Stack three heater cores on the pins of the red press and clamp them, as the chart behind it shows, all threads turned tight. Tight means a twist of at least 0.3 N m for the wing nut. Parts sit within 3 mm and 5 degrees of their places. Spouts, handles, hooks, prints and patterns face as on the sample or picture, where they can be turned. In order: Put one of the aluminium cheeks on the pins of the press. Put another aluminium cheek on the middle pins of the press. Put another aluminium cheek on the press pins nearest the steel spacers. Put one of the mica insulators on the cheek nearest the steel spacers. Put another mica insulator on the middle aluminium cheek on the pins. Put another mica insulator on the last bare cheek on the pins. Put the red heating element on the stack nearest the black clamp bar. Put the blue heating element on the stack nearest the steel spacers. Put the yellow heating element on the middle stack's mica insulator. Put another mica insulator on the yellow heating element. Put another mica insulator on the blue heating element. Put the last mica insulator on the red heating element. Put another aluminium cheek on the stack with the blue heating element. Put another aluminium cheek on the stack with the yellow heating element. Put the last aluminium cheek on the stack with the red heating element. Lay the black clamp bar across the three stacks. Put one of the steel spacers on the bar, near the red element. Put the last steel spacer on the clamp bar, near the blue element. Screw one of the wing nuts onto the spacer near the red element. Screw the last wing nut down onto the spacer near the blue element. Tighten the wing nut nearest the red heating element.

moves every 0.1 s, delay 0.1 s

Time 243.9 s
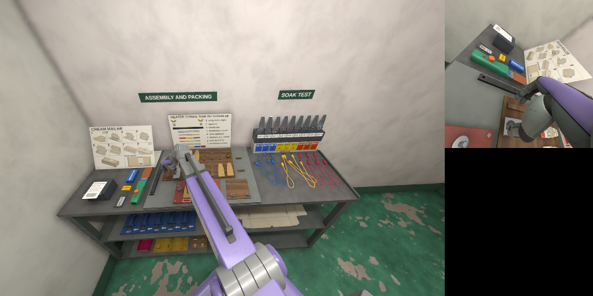C538 R419673415501600508407498536045t515518622i524578623m507578623r492532578l482533570e457623382

B541560450
B540558452
B538556454
B536554456
B533550459
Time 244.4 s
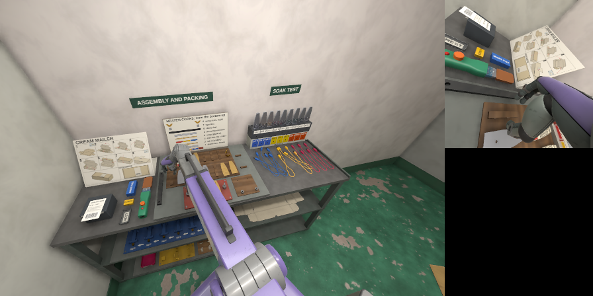C539 R420674412501600508406498534045t515518622i524578623m507578623r492532578l482533570e461624380

B531546462
B529543464
B525538469
B521533473
B518527478
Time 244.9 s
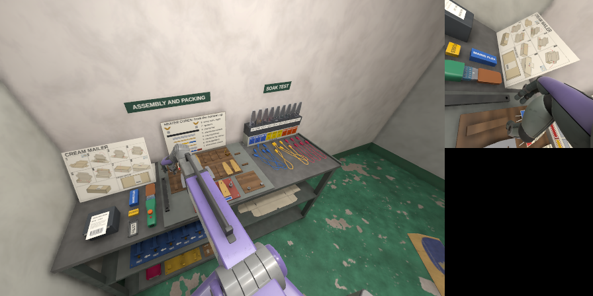C539 R420675411501600508406498533045t515518622i524578623m507578623r492532578l482533570e460625378

B514521482
B510515487
B506510492
hold
hold
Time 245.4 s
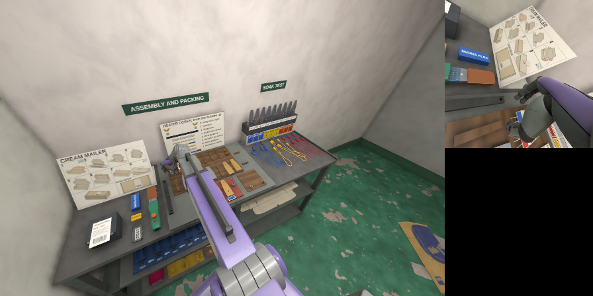C538 R419676412501600508406498533045t515518622i524578623m507578623r492532578l482533570e459625380

hold
hold
hold
R501501505500497500500
R502503512500493500500
R503505521500489501500
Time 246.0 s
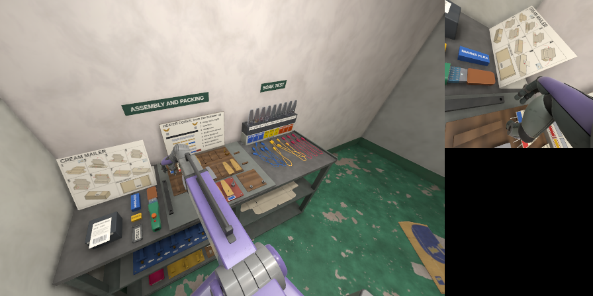C538 R419676412500600508405498532045t515518622i524578623m507578623r492532578l482533570e458626381

R503507527500485501500
R503509533500482501500
R504510536500481500500
R504510537500480501500
R504510538500479501500
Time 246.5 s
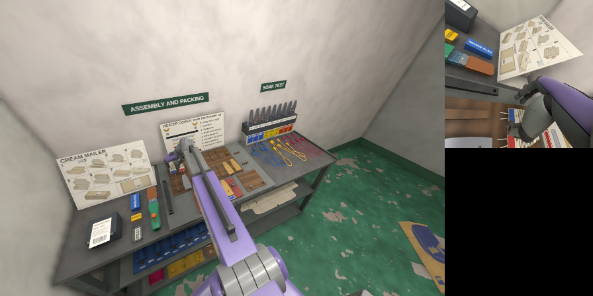C539 R420680427498600508400497504045t515518622i524578623m507578623r492532578l482533570e459630406

R503510538500479501500
R504510538500480501500
R504510535501481501500
R504510533501482501500
R503510526501485500500
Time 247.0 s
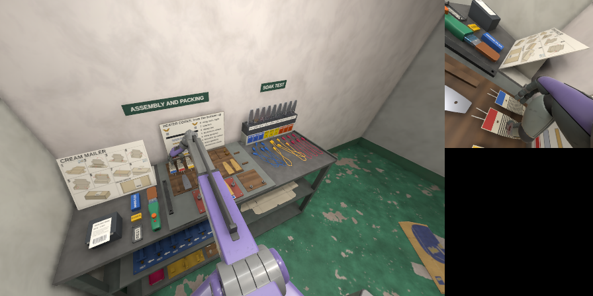C539 R421685444494600507404496473045t515518622i524578623m507578623r492532578l482533570e459634428

R502510520501489500500
R501509511501494500500
R501507504500497500500
R501506500
R501506499
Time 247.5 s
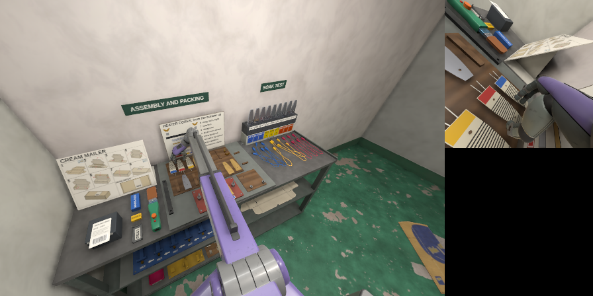C539 R422690452492599507410496457045t515518622i524578623m507578623r492532578l482533570e458639440

hold
hold
hold
R501504499500501500500
R501510498
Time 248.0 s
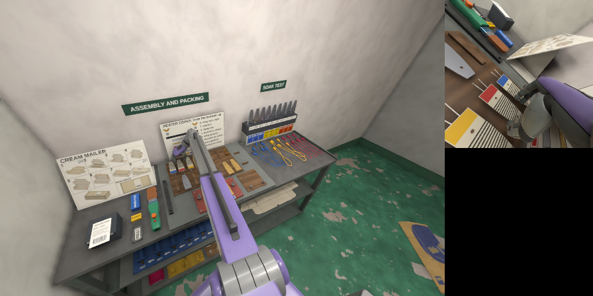C539 R422692452492599506410496457045t515518622i524578623m507578623r492532578l482533570e458640441

R501512497
R502509495499500499500
R504504492498500499500
R505501489497500498500
R506499487497500498500
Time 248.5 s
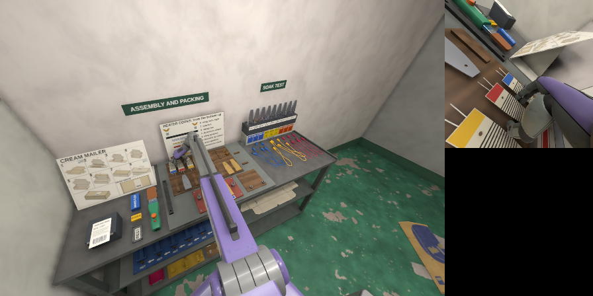C539 R423697450493600505409496458045t515518622i524578623m507578623r492532578l482533570e458644439

R506499487497500498500
R507500487497500498500
R506501488497500498500
R504500492
R502500496
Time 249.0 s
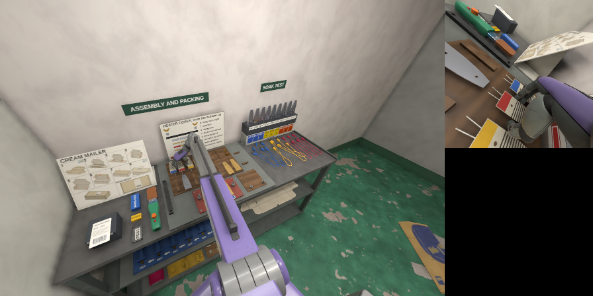C539 R426697444497600500409497458045t514518622i524578623m507578623r492532578l482533570e459644436

R501500499499500500500
Rt501501500i500498500m500499500
Rt501504500i500496500m500496500
Ri499498500m500498500r500499498l501500499
Rt501505500i499498500m500498500r500499496l501499497
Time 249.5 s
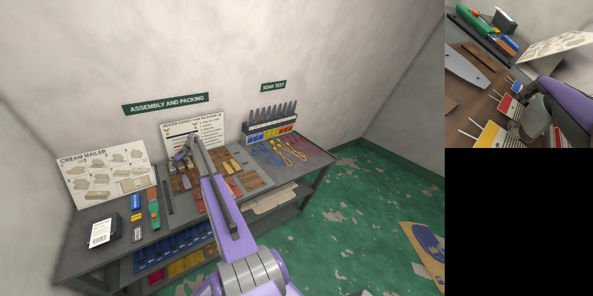C539 R426697444497600499409497458041t514519622i524575623m507576623r492532578l482533570e459644436

Rt501505500i500498500m500498500l501499496
Rr500499496l501499496
Rt501505499i500497500r500499496l501499496
Rt501506499m499497500r500499496
Rr500499496l501500498
Rt501506499i500497499m500497499
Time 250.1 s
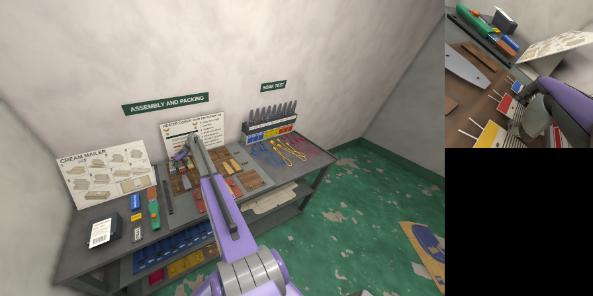C539 R426697444497600499409497458039t514521622i524574623m506575623r492530571l483531564e459644436

Rr500500497
hold
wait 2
R500499499
hold
R500497500
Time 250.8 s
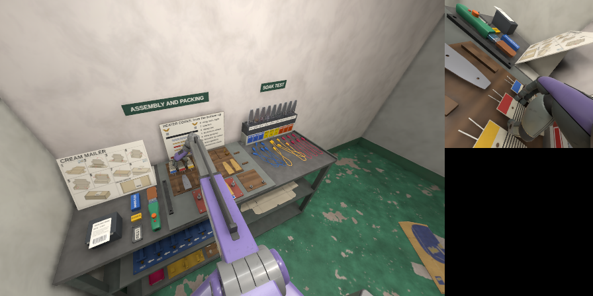C539 R426697444497600499409497458038t514521622i524574622m507574623r492530570l483531562e459644436

R501493500
R502488498
R505484494
R512482486
R520483476
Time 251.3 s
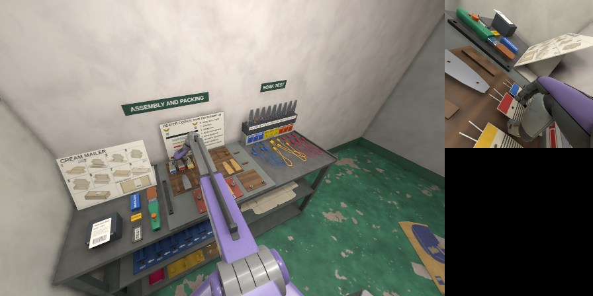C539 R428692442497600499409497458038t515521622i524574622m507574623r492530570l483531562e461640433

R529485466
R534487459
R537488456
R538489455500501500500
R538489454
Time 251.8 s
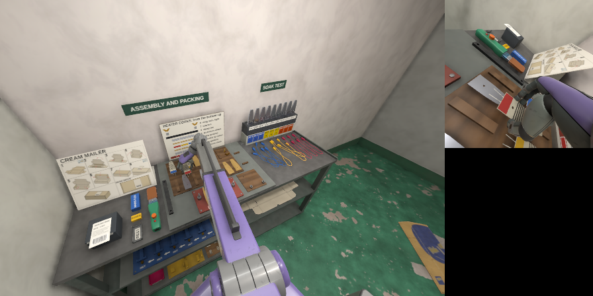C539 R443686423497600499409497459038t515521622i524574622m507574623r492530570l483531562e476634414

R537489454
R538490454
R538492454
R539494455
R539497454500501500500
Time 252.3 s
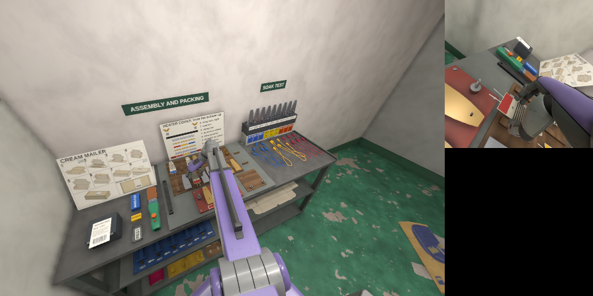C539 R459682403497600500409497459038t515521622i524574622m507574623r492530570l483531562e489631396

R538500455
R535503457501501500500
R530507465
R523512474
R514514485
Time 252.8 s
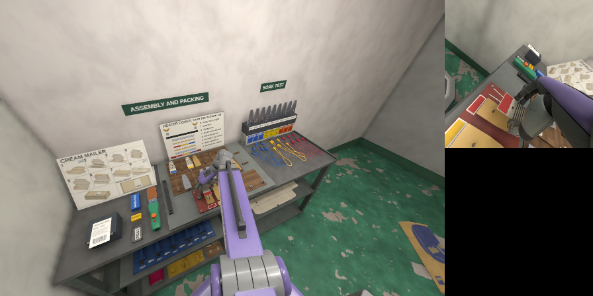C538 R477684383496600501408497461038t515521622i524574622m507574623r492530570l483531562e505632372

R507514492
R502511497
R501508499
R500506499
R500505499
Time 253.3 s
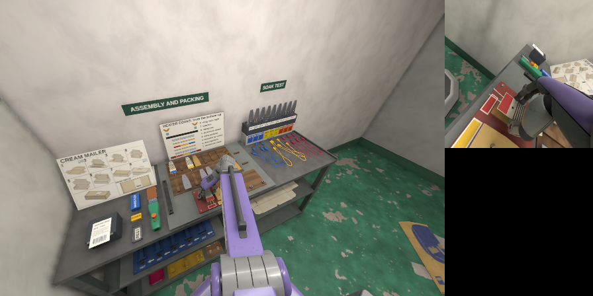C538 R479689381496600501408497461038t515521622i524574622m507574623r492530570l483531562e506636370

R500504499
hold
hold
Rt499506499i499497500
hold
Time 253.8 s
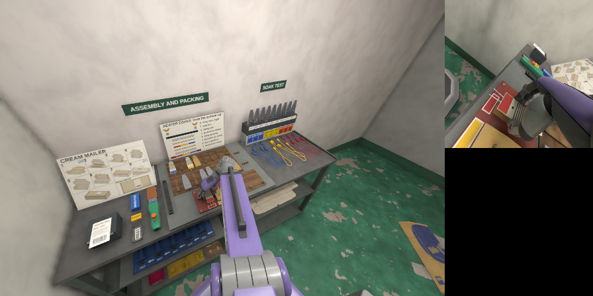C538 R479690380496600501408497461038t515521622i524574622m507574623r492530570l483531562e506637370

hold
R500501500
R501503500
R501504500
R500504500
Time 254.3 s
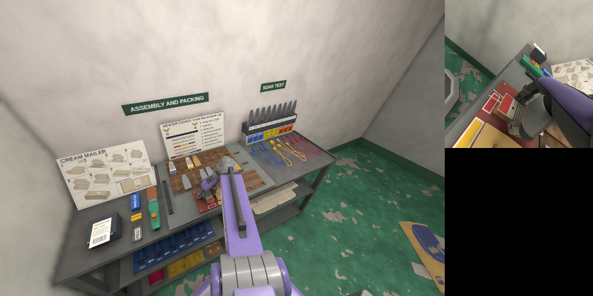C538 R479691380496600501408497461038t513521622i523574623m507574623r492530570l483531562e507638370

R500504500t502506499
R500504500
R500505500
R500506500
hold
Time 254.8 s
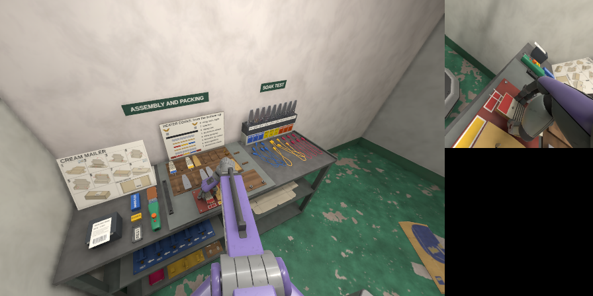C538 R479694380496600501408497461038t515521622i523574623m507574623r492530570l483531562e506640370

R501502499
hold
R500500500
hold
hold
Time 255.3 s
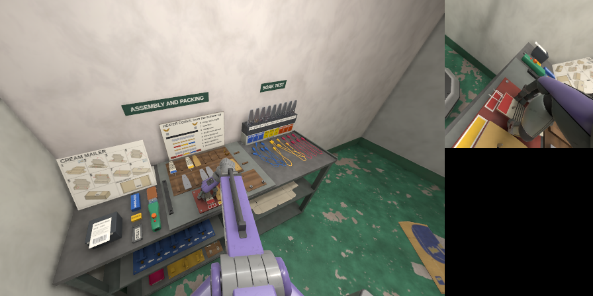C538 R479695380496600501408497461038t515521622i523574623m507574622r492530570l483531562e507641370

Rt499506499
R500500500
hold
hold
Rt500505499i500498500m500498500
Rt500502500i500499500m500499500r500500499
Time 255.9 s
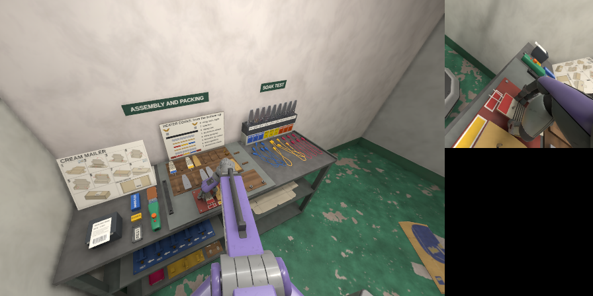C538 R479695381496600501408497461038t514521622i523574623m507574622r492530570l483531562e506641370

Rt500499500i500501500m500501500r500500499
Rr499500500
Rt500499500i500501500m500501500r499500500
R501500500t500499500i500501500m500501500r500500499
Rt500498500i500502500m500502500r500500499
Rm500501500r501500500
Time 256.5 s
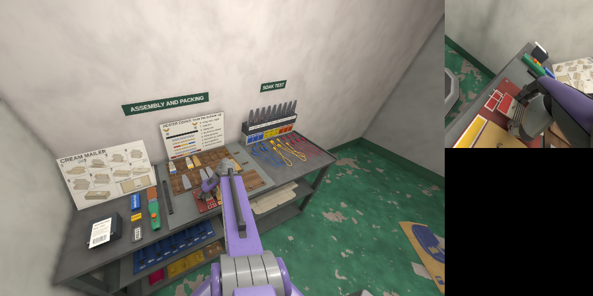C538 R479695381496600501408497461042t514519622i523575623m507576623r492530570l483531562e506641370

Rt501499500m500501500r500501503l500500504
Rt501499500i500501500r499500504l500501506
R500499500r499500505l499501506
R500493501r499501503l500501505
R500486502r500501502l500501502
R500480502r500501502l500501502
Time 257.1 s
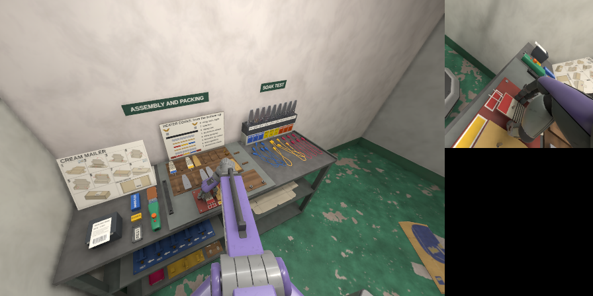C538 R479694381496600501408497461045t515517622i523577623m507577623r491530576l482532569e507640370

R500479502
R499479502
R497481502
R491486506
R485492510500499500500
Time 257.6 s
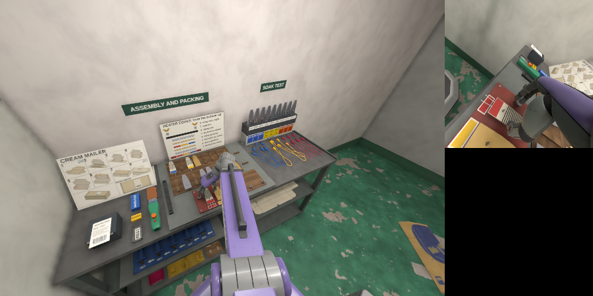C538 R478684382496600501408497461045t515517622i523577623m507577623r492531578l482532570e505632371

R476497519
R468500527
R461503534
R458504537
R456504538
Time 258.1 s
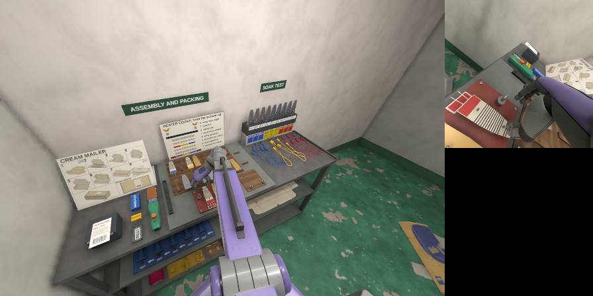C538 R466683392497600501409498460045t515517622i523577623m507577623r492531578l482532570e496632382

R455504539500500501500
R455504539500499501500
R454504540
R455504540500500500500
R455504539500500500500
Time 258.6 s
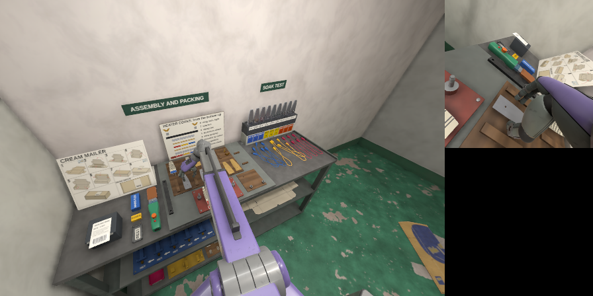C539 R444685411497600500409497459045t515517622i523577623m507577623r492531578l482532570e477634402

R455504539
R455504539500500501500
R457504538
R461504535500499500500
R468505528
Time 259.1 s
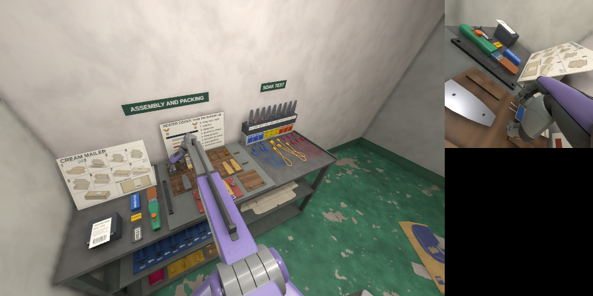C539 R421688431497600499409497458045t515517622i523577623m507577623r492531578l482532570e453636425

R476506522
R487506512
R495506505
R500506500
R501506499
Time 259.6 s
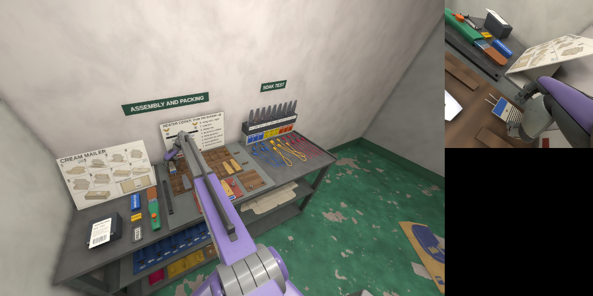C539 R412691439498600499410497458045t515517622i523577623m507577623r492531578l482532570e447639432

R501504499
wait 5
R501498499
hold
hold
hold
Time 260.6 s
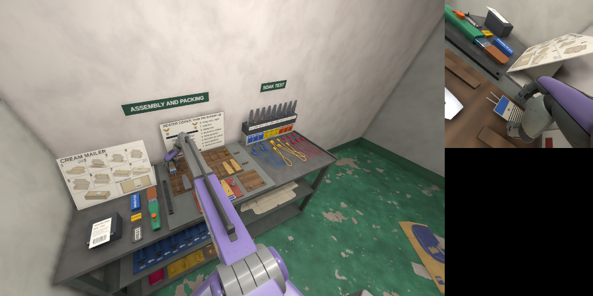C539 R412692439498600499409497458045t515517622i523577623m507577623r492531578l482532570e447640431

R500504500
R500510500
R500512500
R500509499
R501504499
R501501499
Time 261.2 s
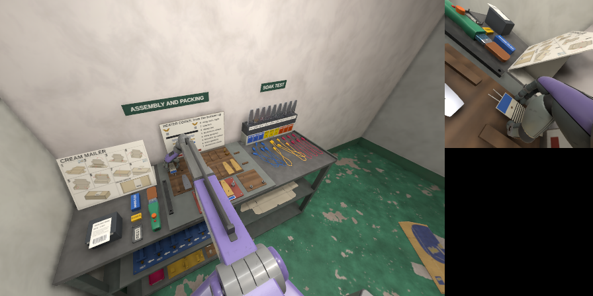C539 R412697439498600499409497458045t515517622i523577623m507577623r492531578l482532570e447644432

Rt501501500i500498500m500498500
Ri500499500m500499500
Rt501505500i500498500m499498500r500499498l501500499
Ri500498500m499498500r500499496l501499497
Rt501505500i500498500r500499496l501499496
Rt501505499i500498500m500498499r500499496l501499496
Ri500497500m500497499r500499496l501500496
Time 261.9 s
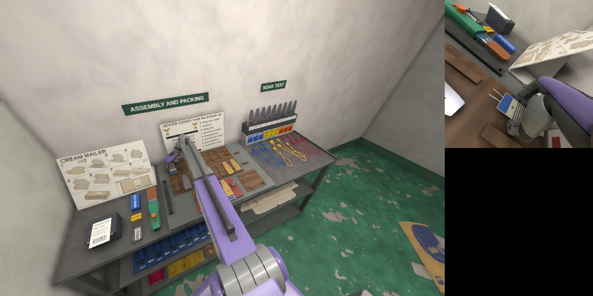C539 R412697439498600499409498458040t515520622i523575623m506575623r492530574l482531566e447644432

Rr500499496l501500497
Rr500499496
hold
Rt500505500r500500497
Rm500498500
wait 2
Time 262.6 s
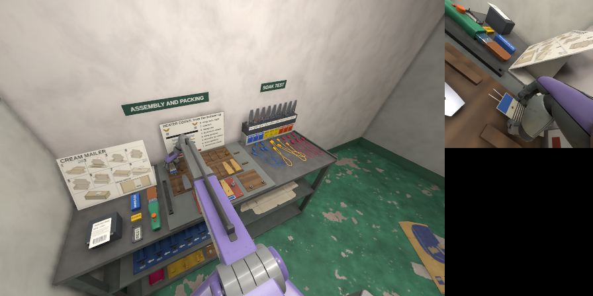C539 R412697439498600499409498458039t515521622i524574623m506574623r492529570l483531562e447644432

hold
R500499500
R500497500
R501493499
R504487498
R509483495
R519483491
R533486484
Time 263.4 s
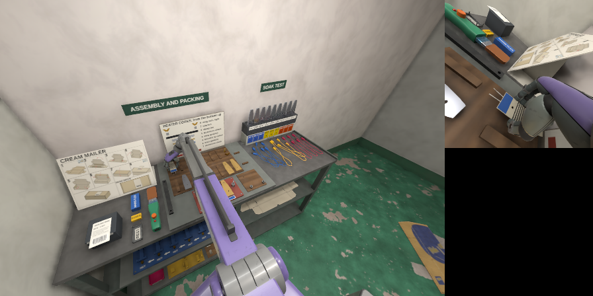C539 R413693438498600499409497458039t515521622i524574623m506574623r492529570l483531562e448641431

R546489478
R554492474500500501500
R556493473
R556494472500500500500
R557494472
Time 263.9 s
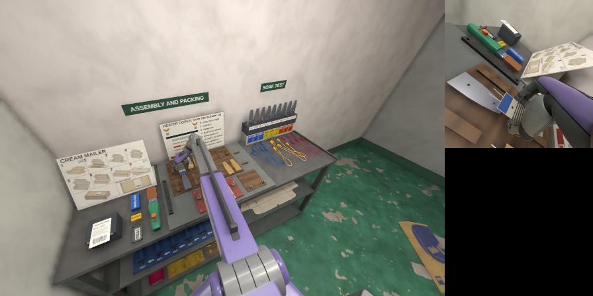C539 R434688428496600499409496458039t515521622i524574623m506574623r492529570l483531562e467637420

R557494472
R557494473500500500500
R557494473
R558494472
R557493472
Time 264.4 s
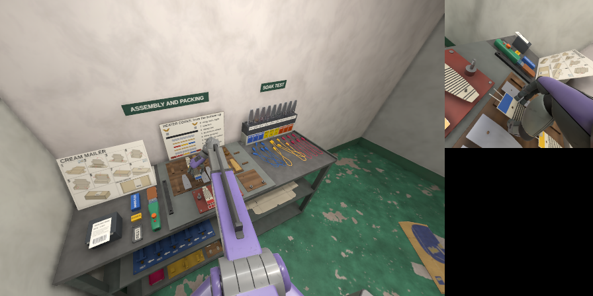C539 R461686415496600500409496458039t515521622i524574623m506574623r492529570l483531562e491635405

R557493473501500499500
R557494473
R557495473
R556495473500499500500
R550499476
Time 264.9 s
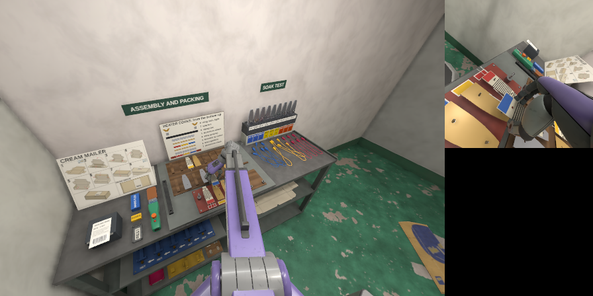C539 R488683402496600502409497458039t515521622i524574623m506574623r492529570l483531562e514632391

R541506480
R529512486
R516514492
R507513497
R502510500
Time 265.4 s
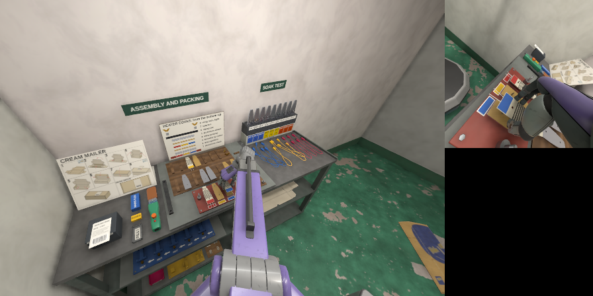C538 R506686393495600502410496458039t515521622i524574623m506574623r492529570l483531562e528634383

R500507500
R500505500
R500504500
hold
hold
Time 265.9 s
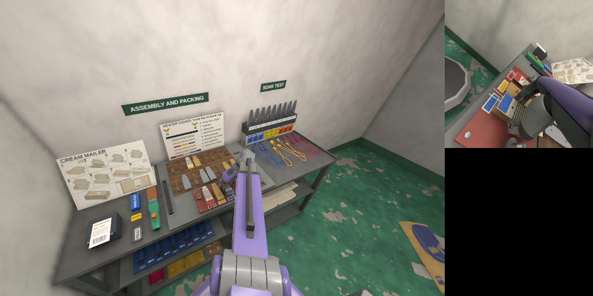C538 R506690393496600501410497457039t515521622i524574623m506574623r492529570l483531562e529638383

hold
hold
hold
R499500500
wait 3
R500501499501501500500
R500502499
R500502499501501501500
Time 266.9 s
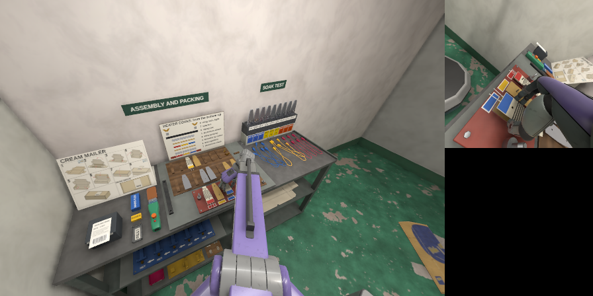C538 R506691393496600502409497458039t515521622i524574623m506574623r492529570l483531562e528638383

R500502500501501501500
R500502500
R500503500
R500503500
R500504500
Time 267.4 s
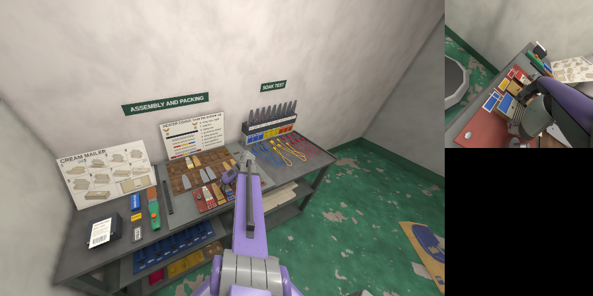C538 R506693393495600503409497459039t515521622i524574623m506574623r492529570l483531562e529640382

R499505500
R499506499
R500505499
hold
Rt501505499
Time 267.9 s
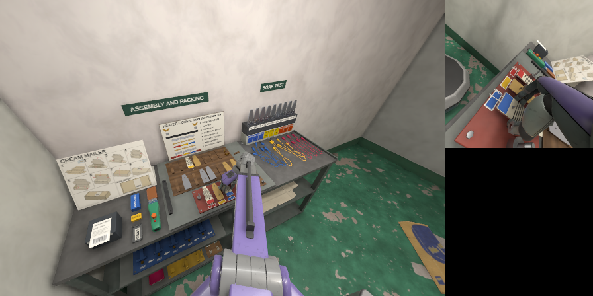C538 R506695393495600503409497459038t515521622i524574623m506574623r492529570l483531562e529641382

Rr500500499
hold
Rt500502500i500499500m500499500
R500500500t499500500i500499500m500499500r499500500l499500500
Rt500499500i500501500m500501500r499500500l499500500
Rr500500499l501500500
Rt500499500i500502500m500502500r501500500l501500500
Rt500499500i500502500m500502500
Rt500498500i500502500m500502500
Ri500502500r499500503l500500502
Rl500501506
Rr499501506
